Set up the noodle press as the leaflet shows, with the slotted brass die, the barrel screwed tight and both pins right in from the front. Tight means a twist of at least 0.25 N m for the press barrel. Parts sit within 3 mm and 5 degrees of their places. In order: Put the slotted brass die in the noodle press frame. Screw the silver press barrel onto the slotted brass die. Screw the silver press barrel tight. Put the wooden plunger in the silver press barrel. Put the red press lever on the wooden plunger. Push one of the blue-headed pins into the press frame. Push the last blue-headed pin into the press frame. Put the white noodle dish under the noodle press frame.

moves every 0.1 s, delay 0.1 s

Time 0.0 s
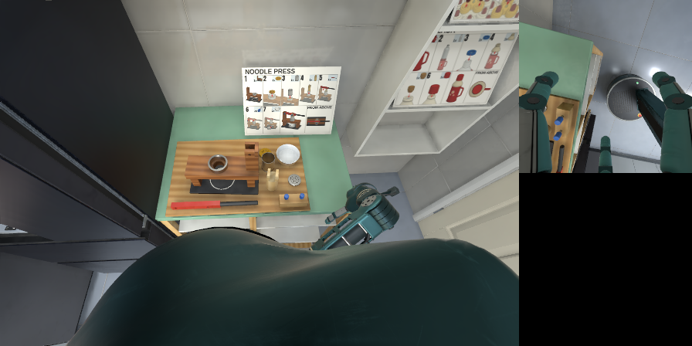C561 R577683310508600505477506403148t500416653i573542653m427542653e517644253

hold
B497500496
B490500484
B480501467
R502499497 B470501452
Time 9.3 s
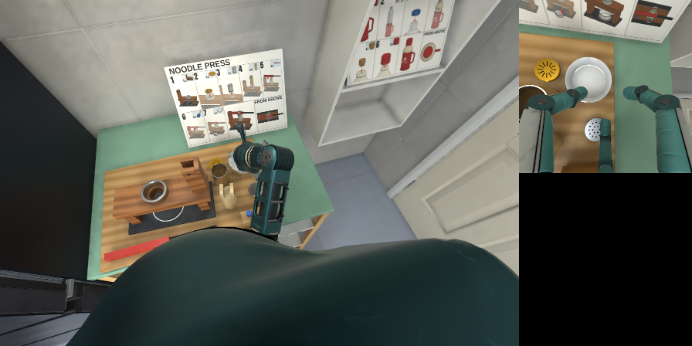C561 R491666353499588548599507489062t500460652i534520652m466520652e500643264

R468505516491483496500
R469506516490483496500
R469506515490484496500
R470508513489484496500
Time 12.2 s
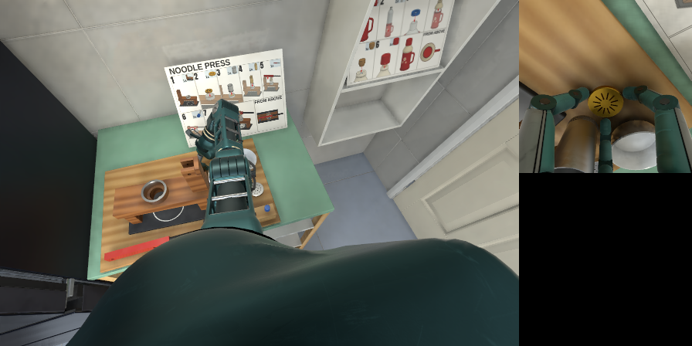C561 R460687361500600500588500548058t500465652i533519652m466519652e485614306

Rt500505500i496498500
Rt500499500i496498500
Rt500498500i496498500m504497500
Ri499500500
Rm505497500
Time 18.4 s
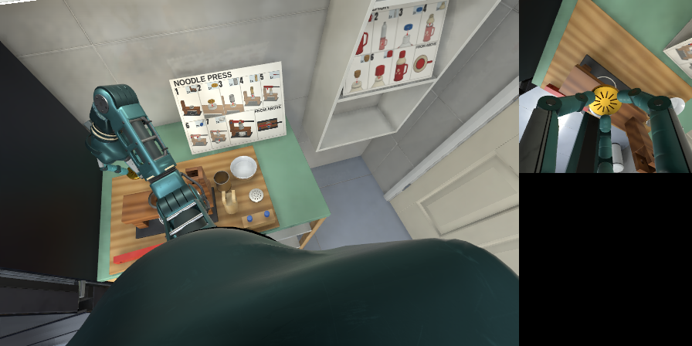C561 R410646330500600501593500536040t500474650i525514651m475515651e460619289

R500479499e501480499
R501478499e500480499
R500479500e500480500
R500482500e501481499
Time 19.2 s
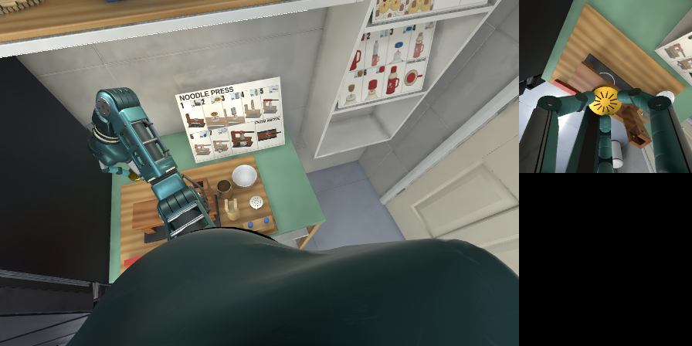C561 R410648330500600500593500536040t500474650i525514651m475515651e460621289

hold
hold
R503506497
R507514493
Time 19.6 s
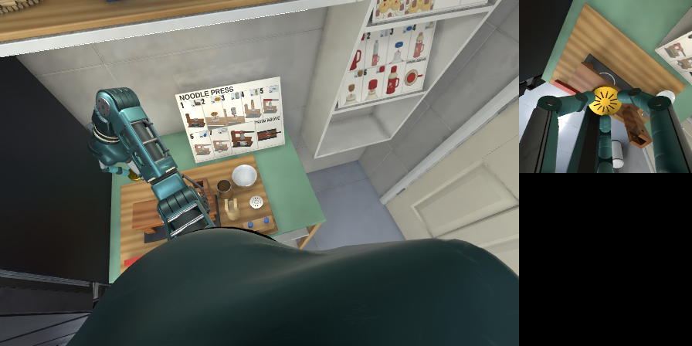C561 R410648330500600501594500535040t500474650i525514651m475515651e461622288

R513524487
R516531483
R518538481
R518539481
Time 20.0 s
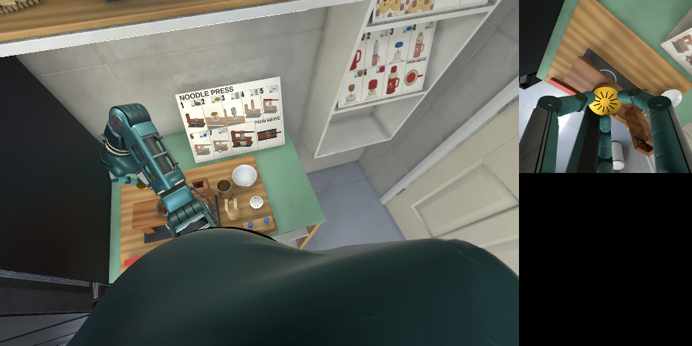C561 R415659324500600501594500535040t500474650i525514651m475515651e467631280

R516539483
R513537486500499500500
R508529491
R504520495
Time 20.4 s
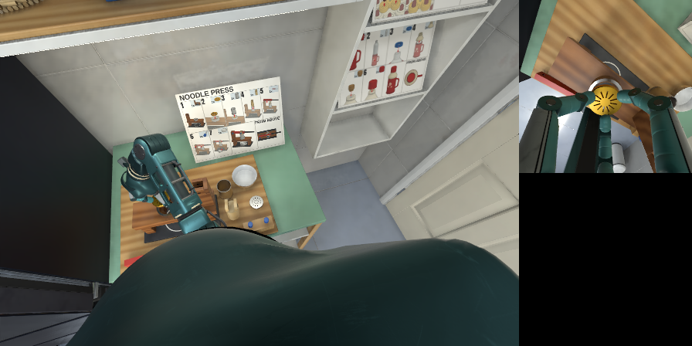C561 R422675318500600501593500536040t500474650i525514651m475515651e474638271

R501509498
hold
R500499500
hold
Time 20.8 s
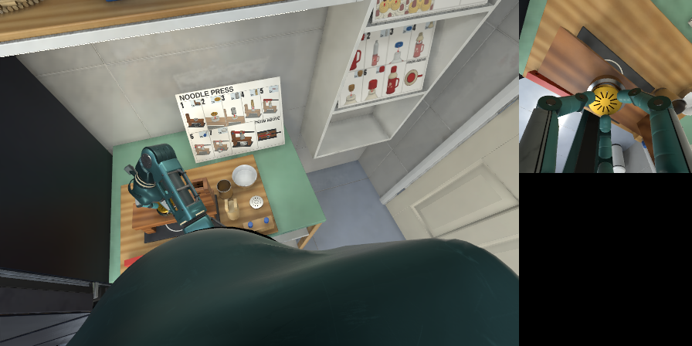C561 R422679317500600501593500536040t500474650i525514651m475515651e474638270

hold
R502500501501501501500
R503501501
R503503501
R501506500
R500507500
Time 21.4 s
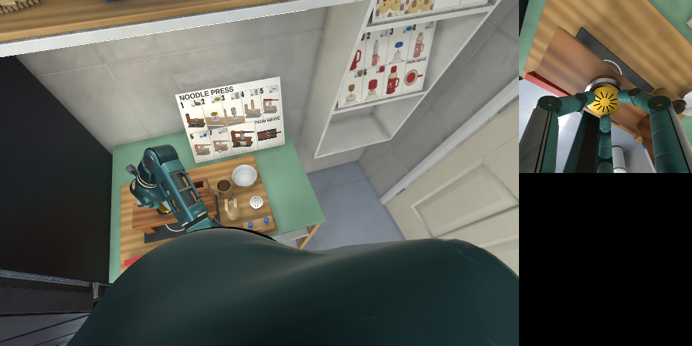C561 R423680318499600502594500535040t500474650i525514651m475515651e475639269

R500507500
hold
hold
hold
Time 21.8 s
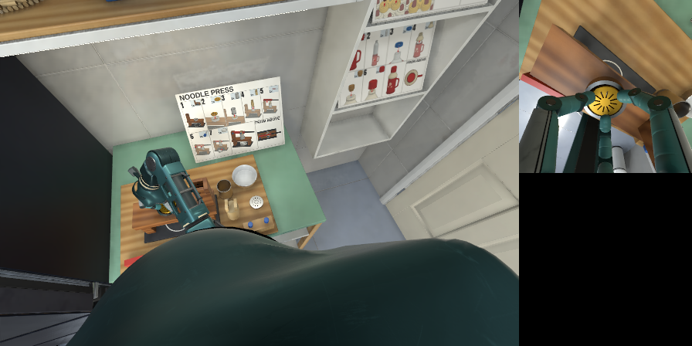C561 R423683317499600501594500535040t500474650i525514651m475515651e476639269

Ri475485486m527485486
R500500500t500509496i483490492m518489492
Rt500495501i499499499m502499499
Rt500484502i511506501m489506501
Rt500483502i514508501m487508501
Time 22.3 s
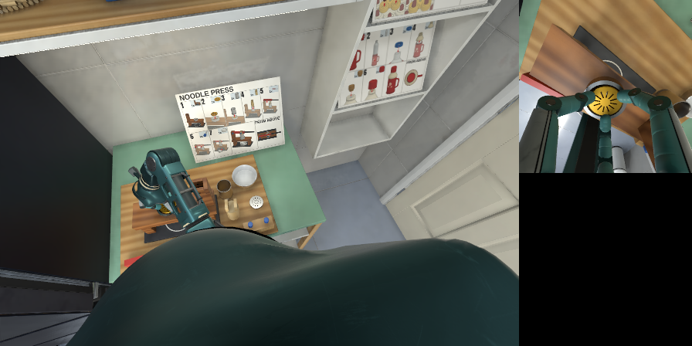C561 R423683317499600501594500535039t500472650i523514650m476514651e476639269

Rt500486502i513507502
Rm490506502
Rt500499500m493504501
R500499499m499501500
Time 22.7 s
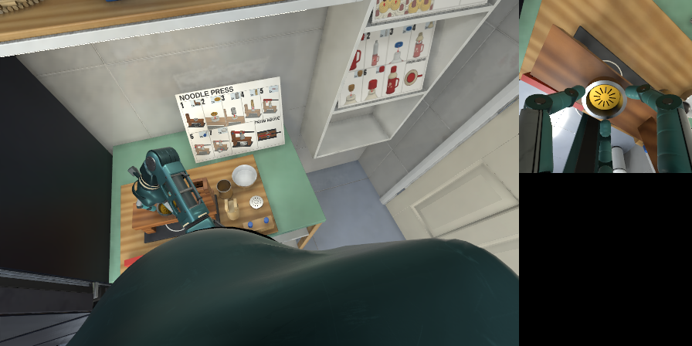C561 R423683318499600501594500535071t500456653i537522652m462522653e476639269

R500490500m501499500
R500480501501500500500
R501468507505499502500
R503461513510498503500
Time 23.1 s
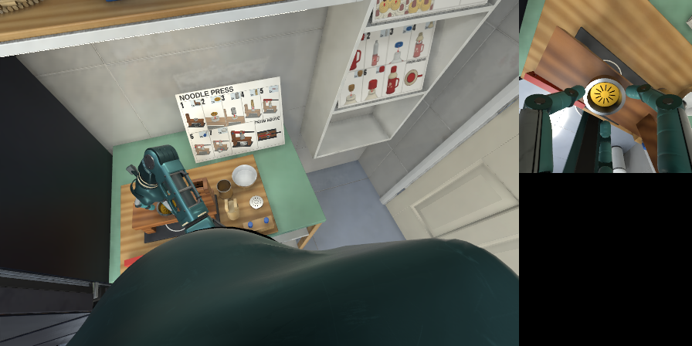C561 R423677318499600503593500535071t500457652i538522653m462522653e475639270

R507460524511499504500
R510465533510499503500
R515473540507499502500
R520481543504499501500
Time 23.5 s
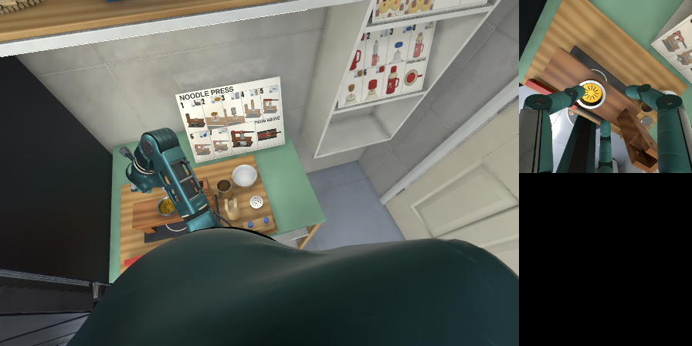C561 R426661330493598518593500537070t500457652i538522653m462522653e475635277

R528493541500499500500
R534504536498500499500
R540516526496501499500
R542524517495502499500
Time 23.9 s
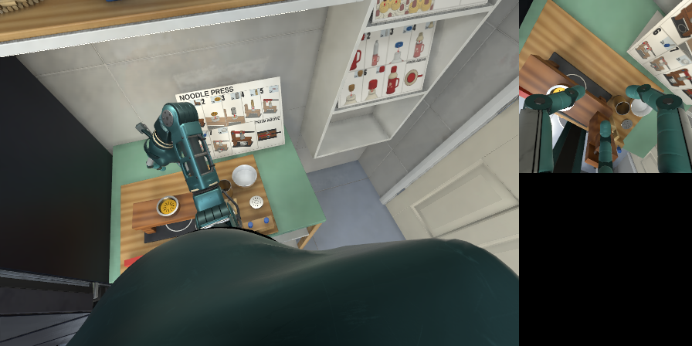C561 R438660346493598517592500538070t500457652i538522653m462522653e480631286

R541531508494503499500
R539534503494505498500
R536537498494506498500
R533539495494507498500
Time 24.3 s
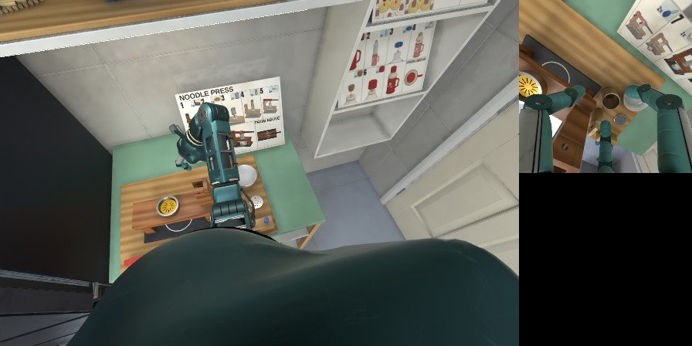C561 R455673349495600509594501533070t500457652i538522653m462522653e487632286

R526542491495508498500
R519541490496508498500
R512533491497507498500
R506521494498505498500
